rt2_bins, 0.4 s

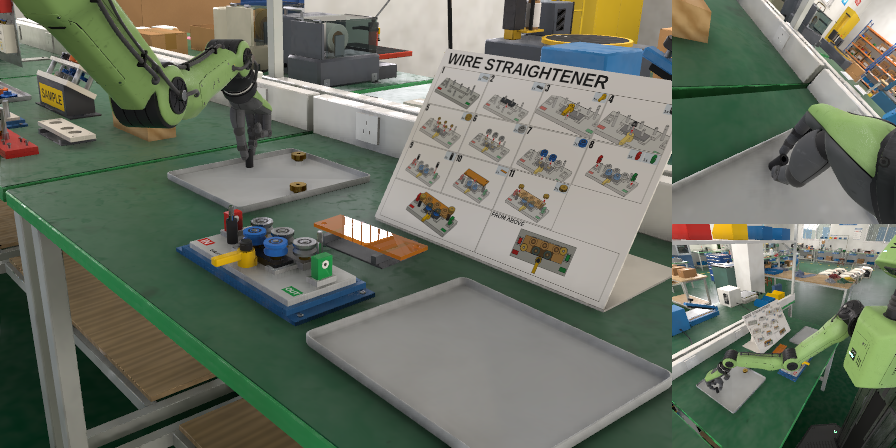R 703 -187 38, 0 0 -100, 100 -8 0, 9, tips 15 30 125, 15 63 126, 6 44 74, -10 40 66. Base. Camera -648 -693 423, 91 22 -35, 24 -97 1

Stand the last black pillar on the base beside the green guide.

0 128 128 128 128 128 128 255 128 130 128 128 123 127 128 128 128 128 128 128 128 128 128
